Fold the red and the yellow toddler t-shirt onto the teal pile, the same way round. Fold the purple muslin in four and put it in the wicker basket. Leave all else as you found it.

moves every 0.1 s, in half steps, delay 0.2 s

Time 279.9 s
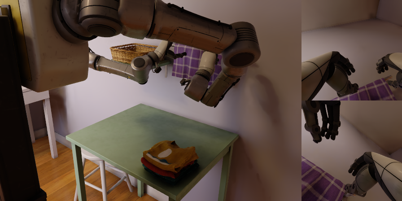C521 R572556534564500577500400500033t515526634i525576635m507575635r488576631e559529430 L537550543589519541487598485033t515474634i525424635m507424635r489424631e409558554

L458504575507464505500e510464517
L466500554506472503500e507474511
L477498533504482502500e507486505
L489496513e506492501
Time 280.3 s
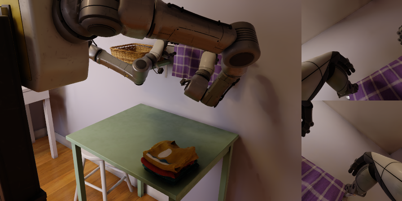C521 R572556534564500577500400500033t515526634i525576635m507575635r488576631e559529430 L527554569569518570489598486033t515474634i525424635m506424635r489424631e411548560

Le504500498
hold
hold
hold
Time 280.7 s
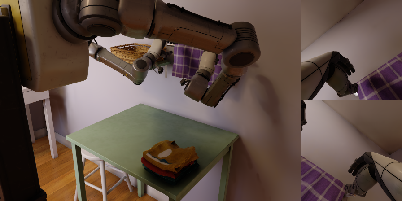C521 R572556534564500577500400500033t515526634i525576635m507575635r488576631e559529430 L524554574563517576489598487033t515474634i525424635m507424635r489424631e411546561

hold
hold
L496498498
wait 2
R503498506 L501498506
R510500515 L508500515
R519504524 L517502524
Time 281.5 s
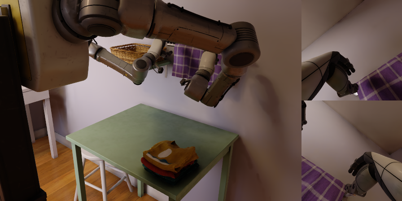C521 R572556534564500577500400500033t515526634i525576635m507575635r488576631e559529430 L524554573563518576489598486033t515474634i525424635m507424635r489424631e411546560

R523506530e489508529 L521504530
R524506532e488508534 L524504532
R521504530 L521502530
R519502528 L519500528
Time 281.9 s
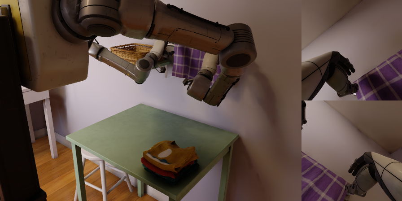C521 R576557538564500577500400500033t515526634i525576635m507575635r488576631e557530433 L528555578563517576489598487033t515474634i525424635m507424635r489424631e413546560

R519500524 L519500524
R516498520 L516500520
R512498517 L512498517e521492494
R509498513 L508496515
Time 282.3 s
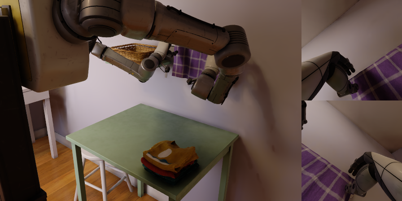C521 R582558545564500577500400500033t515526634i525576635m507575635r488576631e555532438 L533556585563517576489598487033t515474634i525424635m507424635r489424631e417545558

R505498511 L507496511
R503498508i500499500 L505498508
R505498508 L503498506
Rm500498499 L502500504
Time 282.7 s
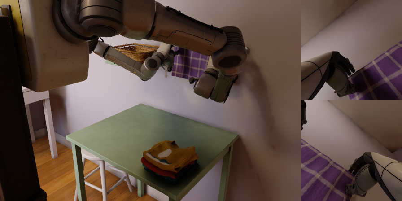C521 R584558548564500577500400500034t515526634i525576635m507577636r488576631e554533441 L536556588563517576489598487033t515474634i525424635m507424635r489424631e420544558

R500500504i500498500m500497499 L500500502
L498498500
Ri500497500
Rm500497499
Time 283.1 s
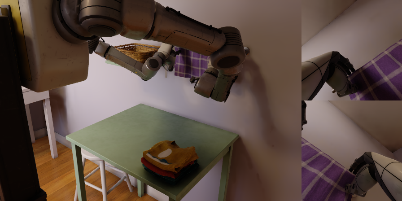C521 R585558550564500577500400500034t515526634i525577635m507577635r488577631e553533442 L537556589563517576489598486033t515474634i525424635m507424635r489424631e421544557

R498500498i500497500r500498500 L498498500
hold
Ri500496499m500497499r501498500
hold
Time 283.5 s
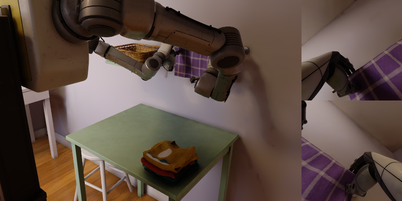C521 R585558550564500577500400500034t515526634i525576636m507576635r488577631e553533442 L537556589563517576489598486033t515474634i525424635m507424635r489424631e421544557

Rm499496499r500497500
hold
hold
Ri499496500
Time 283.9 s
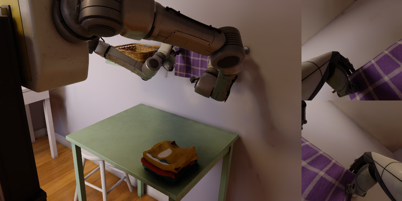C521 R585558550564500577500400500034t515526634i525576636m507576635r489576632e553533442 L537556589563517576489598486033t515474634i525424635m507424635r489424631e421544557

hold
R498500498t500498500i499499500m500499500r500500499
R498498498t499495500i499503499m501503500r500503499
R498494498m501504500r500504499
R498488498496500502500i500504499m501504500r500504500
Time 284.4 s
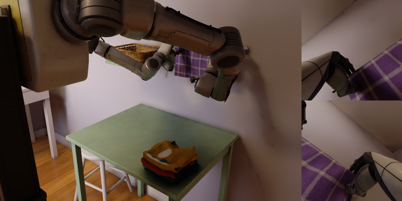C521 R585558550564500577500400500034t514525634i525576636m506576635r489576631e553533442 L537556589563517576489598486033t515474634i525424635m507424635r489424631e421544557

R496484498493500507500m500502500
R496486496487500511500i501502500
R496492498483500514500e513466489
R498492498480500516500
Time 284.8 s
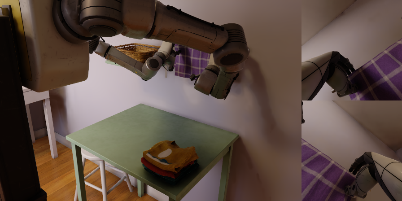C521 R586557550564504577503400503042t514521634i524580635m507580635r489581631e555530440 L537556590563518576489598486033t515474634i525424635m507424635r489424631e421544557

R498490500476500519500
R498492500472500523500
R498490500472500523500
R498490500470498523500e512450485
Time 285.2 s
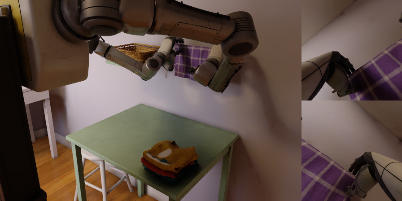C521 R586556550562526574517403520043t514521634i525580635m507580635r489581631e558522435 L537556589563517576489598486033t515474634i525424635m507424635r489424631e421544557

R498490502470498523500e509448491
R498490502470500523500e506450495
R498490502470500523500
R498490500470500523500
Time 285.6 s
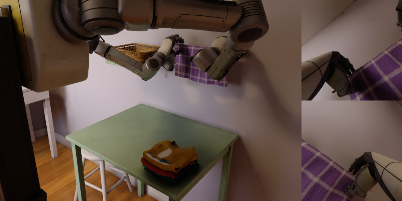C521 R586556550555552566533414540043t514521634i525580635m507580635r489581631e561511431 L537556589563517576489598487033t515474634i525424635m507424635r489424631e421544557

R498492502470500523500
R500492502470500523500e495448511
R498492504472500523500e492442517
R500492504472500523500
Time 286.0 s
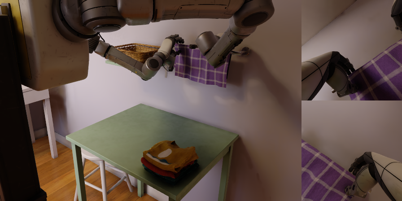C521 R586556550545571554545430555043t514521634i525580635m507580635r489581631e562501429 L537556589563517576489598487033t515474634i525424635m507424635r489424631e421543557

R498490502474500521500
R498494500478502517500
R498494500481502514500
R500496502485500512500
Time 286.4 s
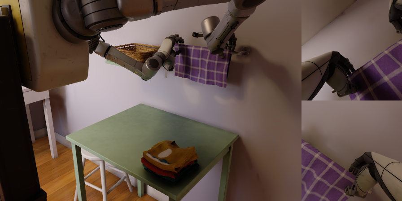C521 R586556550530588537556453568043t514521634i525580635m507580635r489581631e560489432 L537556589563518576489598486033t515474634i525424635m507424635r489424631e421544557

R498496502489500509500
R498496500492500505500
R498496498496500502500
hold
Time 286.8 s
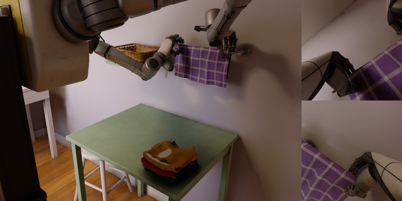C521 R586556551522593528560464572043t514521634i525580635m507580635r489581631e558482435 L537556589563518576489598486033t515474634i525424635m507424635r489424631e421544557

hold
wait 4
R494496499
hold
hold
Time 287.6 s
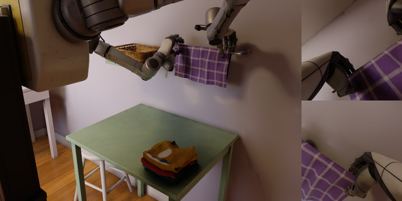C521 R586556550522594527560466572043t514521634i525580635m507580635r489581631e557481436 L537556589563518576489598486033t515474634i525424635m507424635r489424631e421544557

hold
R496500498506500495500t500503500i500499501m500498500r500498500
R496500496511500489500i500500501m500499500
R495502494518500484500t501509499i500496500m500498500r500498500e513546489
R495502494524500481500t500501500i500498500m500499500
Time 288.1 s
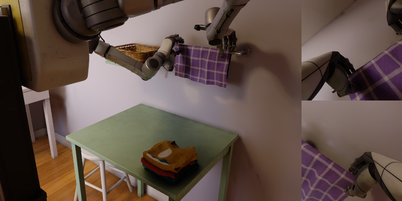C521 R585555551523593528559464572042t514522634i525580635m507579635r489580631e558482435 L537556589563518576489598486033t515474634i525424635m507424635r489424631e421544557

R493504495528500479500
R493502495530500477500e511566489
R493504495530500477500t500498500
R493504495529500475500
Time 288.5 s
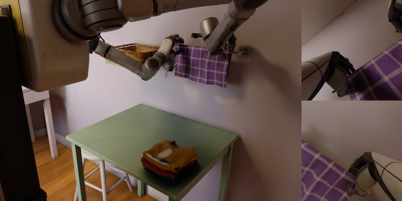C521 R585555550535584542553445565036t514526634i525578636m507578635r489579631e561492431 L537556589563518576489598486033t515474634i525424635m507424635r489424631e421544557

R494506497529500475500
R494506497530500477500e497562508
R494506497530500477500
R496504496528500477500
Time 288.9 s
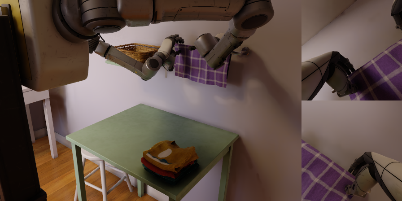C521 R585555550549566558542424551038t514524634i525578636m507578635r489578631e562504429 L537556589563518576489598486033t515474634i525424635m507424635r489424631e421543557

R496502498524498479500e490540519
R494504499522498481500
R494502499520500484500
R496502498517500488500
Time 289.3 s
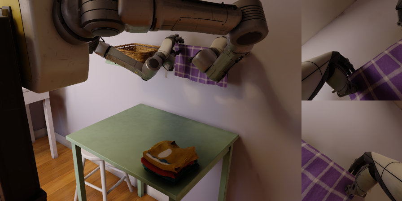C521 R585556550557547568530412536038t514524634i525578636m507578635r489578631e561514431 L537556590563518576489598486033t515474634i525424635m507424635r489424631e420544557

R496500498511500493500
R496500498506500495500
hold
hold
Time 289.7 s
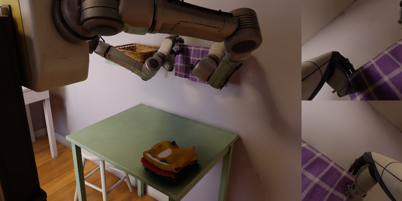C521 R585556550561531573520405523038t514524634i525578636m507578635r489578631e560520433 L537556589563518576489598486033t515474634i525424635m507424635r489424631e421544557

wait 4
Rt500501500i500497500m500499500r500499500 Li500501500m500501500r500502500
Rt501505500i500494500m500495500r500496500 Lt501497500i500504500m500504500r500505500
Ri500494500r500496500 Li500504500r500505500
Rt501504500i500494500m500495500r500496500 Li500504500m500504500r500505500
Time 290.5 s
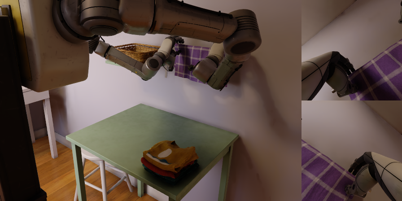C521 R585556550561530574519404523038t514524634i525578636m507578635r489578631e559521433 L537556589563518576489598486033t515474634i525424635m507425635r489424631e421544557

Rt501504500i500494500m500495500r500496500 Lt500497500i500504500m500504500r500505500
Ri500493499m500495500r500496500 Li500504500m500504500r500505500
Rt501504500i500493499m500495500r500496500 Li500505500m500504500r500506500
Rt501504500i500493499m500495500r500496500 Lt500497501i500505500m500505500r500507499
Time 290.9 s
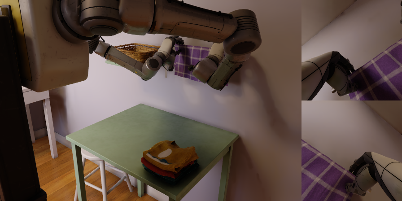C521 R585556550561530574519404523026t515529634i525571636m507572635r489574631e559521433 L537556589563518576489598486026t515471634i525429635m506429635r489430632e421544557

Ri499493499m500494499r500496500 Li500505500m500505500r500508499
Rt501504500i499498499m500494499r500496500 Lt501496501i500506500m500506500r500503499
Rt501504500m500493499r500495500 Lt501494500i500507499m500507499
Rt501505500m500498499r500495500 Lt501493500i500509499m500508499
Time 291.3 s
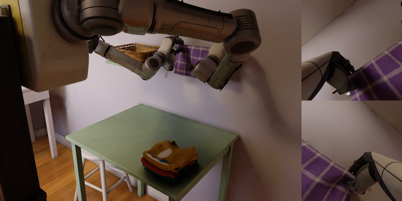C521 R585556550561529574519404522018t516533634i526567636m507568636r489569631e559520433 L537556589563517576489599487020t515468634i525433636m507433636r489433633e421543557

Rt501506500r500494500 Lt501492499i499504498m500503498
Rt501507500r500498499 Lt501494499i498507498m500505498r500502499
Rt501503499m499496499r500497499 Lt501488497i498511497m499508497r500503499
Rt501509497i499495499m499494498r500495498 Lt502484495i498514496m499510497
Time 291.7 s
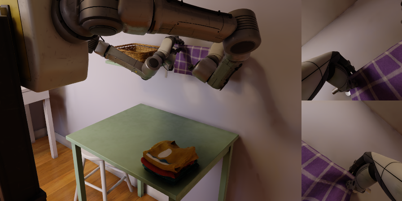C521 R585555550561529574519404522017t516535635i525567636m507568637r489567633e559520433 L537555589563517576489599487016t516466636i526433637m507434638r489434632e421543557

Rt502514496i499492498m500492498r500496498 Lt502482494i498515495
Rt502517495i499490497m500491497r500495498 Lt502482494
Rt502517495r500496498 Lt502482494m500510496
Rt502517495r500497499 Lt502482495
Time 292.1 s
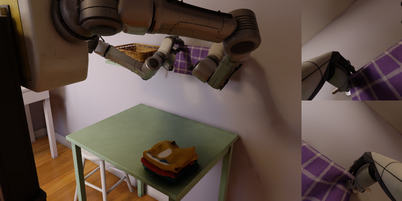C521 R585556550561529574519404523016t516535635i525567636m506568637r488567632e559520433 L537555589563517576489599487015t516465635i526433637m507434637r489433632e421543557

Rt502517495 Lt502482495i497514496
Rt502517495 Lt502482495
Rt502517495 Lt502482494
Rt502517495 Lt502482494
Rt502517495 Lt502482494
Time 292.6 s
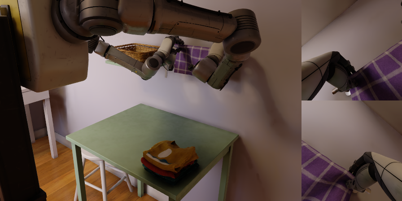C521 R585556550561529574519404522016t516535635i525567636m507568637r488567632e559520433 L537555589563517576489599487015t516465635i525433637m507434637r489434632e421543557

R498502498t502517495 L496504498t502482494
R496502496t502517495 Lt502482494
R493500495t502517495 L496502496t502482495
R493500495t502517495 L493502495t502482495
R493500493t502516495 L491502493t502482495
R491498491t502516495 L491502491t502482495
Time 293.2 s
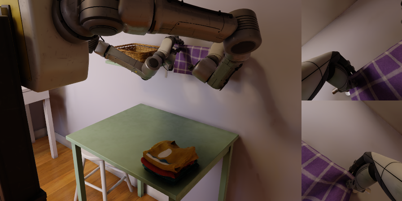C521 R585556550561529574519404523016t516536635i525567636m507568637r488567632e559520433 L537555589563517576489599487015t516465635i525433637m507434637r489434632e420543557

R491498491t502516495 L491502491t502483495
R491498493t502516495 L491502491t502483495r500503499
R493498495t502516495 L493502493t502483495r500503499
R496500496t501512496i499494498m500493497 L496502496t502484495
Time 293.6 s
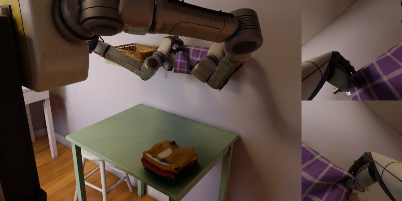C521 R584555548561529574519404523014t516537635i525566636m507568637r488566632e560520432 L536555588563517576489599487014t516464635i525433637m507434637r489435632e420544558

Rt500502499i500499500m500497499 L498504502t500494498i499507497m499505498
R500502504t500502499i500499500 L500504504t500496499i500506498
R498502500t500503499 L498504502t500495498i499507498
Rt500505499i499497499r500499500 Lt500494498m500505499
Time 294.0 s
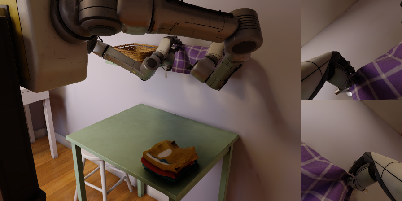C521 R583555547561529574519404522002t518545632i525562634m507564635r488564631e560520431 L535555586563517576489599487002t517456633i525439636m507438636r489437631e419544558

R498500500t500505499i499496499m500496499 L496502502t500492497i499508497m500505498
R498500498t500506498m500496498 L496502500t500491497
Rt500507498i500495499m499495498r500499500 Lt501491497i499508497m500506498r500501500
Rt500507497 Lt500491497
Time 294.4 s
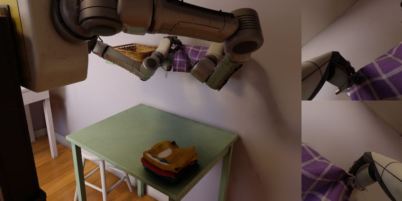C521 R583555547561529574519404522001t518546633i524562635m507564636r488563631e560520431 L535555586563517576489599487001t517456633i525440636m507439636r489437631e418544558

Rt500507497 Lt500491497
Rt500507497i499495498m500495498r500499500 Lt500491497
R498500502t500507498 Lt501491497r500501500
Rt500507498 Lt501491497
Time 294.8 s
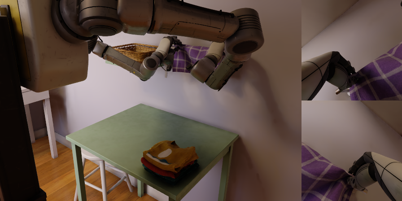C521 R583555547561529574519404523000t518546632i525562635m506563635r488563631e560520431 L535555586563517576489599487001t517456633i525440635m507439636r489438631e418544558

Rt500507498r500499500 Lt501491497
Rt500507497 Lt501491497
Rt500507497 Lt501491497
Rt500507498r500499500 Lt501491497
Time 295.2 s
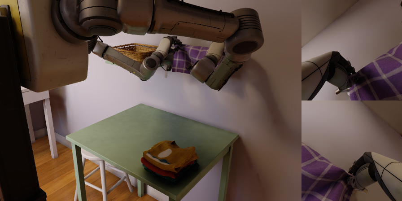C521 R583555547561529574519404523000t518546632i524562635m506563635r489562631e560520431 L535555586563517576489599487001t517456633i525440635m507439636r489439631e418544558

Rt500507498 Lt501491497
Rt500507498 Lt501491497
Rt500507497r500499500 Lt501491497
R498498500t501514494i499490496m500492497r500498499 Lt501483493i497512495m499508496r500502500
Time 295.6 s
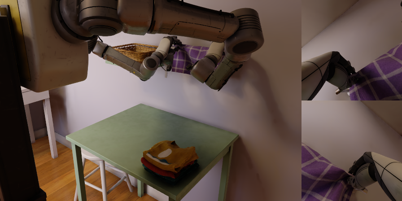C521 R583555547561529574519404523000t518546633i524562635m506564636r489560631e560520431 L535555586563517576489599487001t517456633i525440635m507439636r489439631e418544558

Rt502522490i498486495m500490496r500497499 L498502500t503475489i497517493m499510495r500503499
R496498498t502522489i498486494e499496506 Lt503475488i497517493
Rt502522489 L496500498t503475489r500502499
R496498498t502522489i498485494m499490495r500499500 L496500498t503475488
R496498496t502522490r500499500 L496500498t503475488
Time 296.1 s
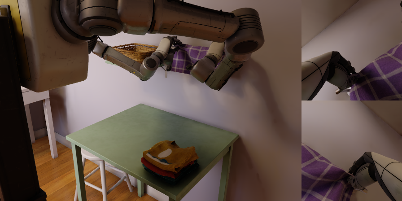C521 R583555547561530574519404523000t518547632i525562635m507563636r489558630e560519431 L535555586563517576489599487000t518455633i526441635m506439635r489441630e418544558

R495496494t502522490i497485494 L494498497t503475488i496517493m500510496
R493496495t502522490m499490496r500499500 L493498495t503475488
R493496495t502522490r500499500 L494496497t502476488
Rt502522489m500490496 Lt503475488i497518492m499509496
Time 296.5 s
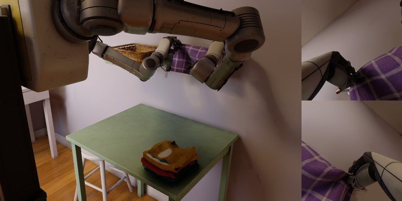C521 R582555546561530574519404523000t518548632i526562635m506563635r489557630e561519430 L534555585563517576489598487000t518454633i525441636m507441635r489442630e418544558

Rt502522489i497484493r500499500 L496498498t503475488
Rt502522489i497483493 Lt503475488
Rt502522489r500499500 Lt503475488
Rt502522489r500499500 Lt503475488
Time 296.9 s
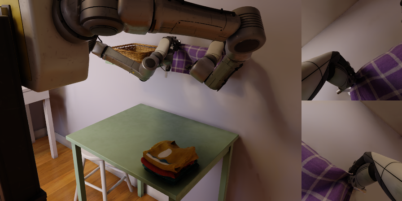C521 R582555546561530574519404523000t518549632i525562635m506561635r489556630e561519430 L534555585563518576489598486000t518455633i522440636m506442635r489442630e417544559

R496496498t502522489 L496494496498500502500t503475488
R493494495t502522489r500499500 L493490495496500504500t503475488
R491488491498500502500t502522489 L489484493493498507500t503475488
R489482487496500502500t502522489r500499500 L487478489489498509500t503475488
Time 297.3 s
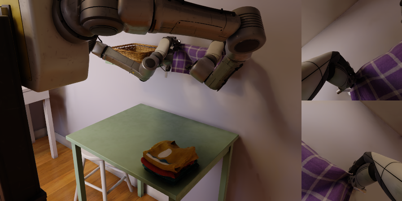C521 R582554545561530574519404523000t518549632i525562635m507561635r489554630e561519430 L534555585563518576488598486000t518455633i521440636m506443635r489442630e417544559

R486476485494500503500t502522489r500499500 L487472487487500509500t503475488e486480516
R486474483494500503500t502522489 L487470487487502509500t503475488e486476518
R488472485494500505500t502522489r500499500 L487470489485500512500t503475488
R491472489491500509500t502522489 L487472489485498512500t503475488
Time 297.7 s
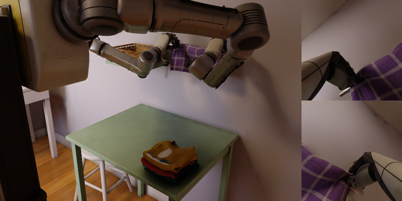C521 R580552543560533573521405525000t518549632i525562635m507561635r489553630e562516427 L532552583561528574482596479000t518455633i521440636m506443635r489442630e414541562

R491472491487500511500t502522489e505464489 L487472491487500511500t503475488
R491472489485500512500t502522489e505462489 L489470491487500511500t503475488
R487468489485500512500t502522489r500501500e504460485 L489468489487500511500t503475488
R487468487487500511500t502522489e504464483 L489468489485500512500t503475488
